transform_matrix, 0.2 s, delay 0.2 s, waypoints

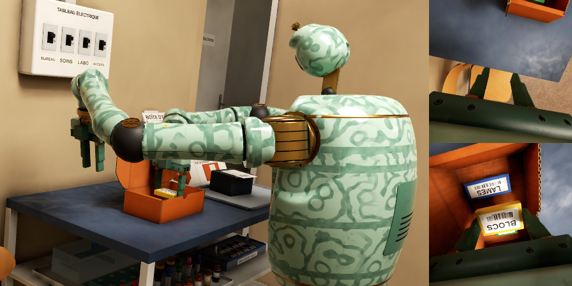R 530 11 945, 0 0 -100, -100 -2 0, 74. L 588 272 1041, 0 -16 -99, -100 1 -1, 40. Base. Camera -373 1201 1317, 53 -84 -14, -83 -55 12
right matrix: 0.022 -1.000 -0.004 0.530 -1.000 -0.022 -0.001 0.011 0.001 0.004 -1.000 0.945; gripper: 0.074
left matrix: -0.012 -1.000 0.003 0.588 -0.986 0.011 -0.163 0.272 0.163 -0.005 -0.987 1.041; gripper: 0.040
base: 0.000 0.000 0.000

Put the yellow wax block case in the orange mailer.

right matrix: 0.031 -0.999 -0.003 0.530 -1.000 -0.031 0.000 0.010 0.000 0.003 -1.000 0.900; gripper: 0.068
left matrix: -0.011 -1.000 0.003 0.588 -0.987 0.011 -0.160 0.272 0.160 -0.005 -0.987 1.042
